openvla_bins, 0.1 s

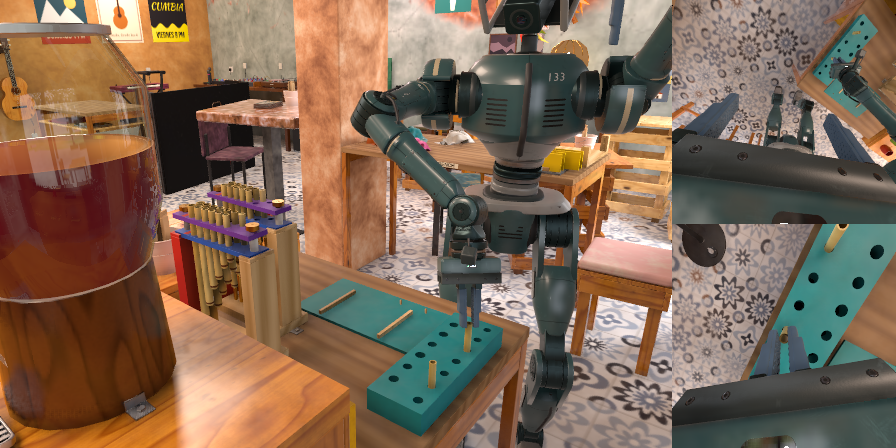R 253 184 957, 2 100 3, -100 2 2, 12. L 494 -288 771, 2 94 34, -96 -8 28, 110. Base. Camera 615, -2 -94 -34

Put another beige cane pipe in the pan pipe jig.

128 122 126 128 128 128 20 128 128 128 128 128 128 255 128 128 128
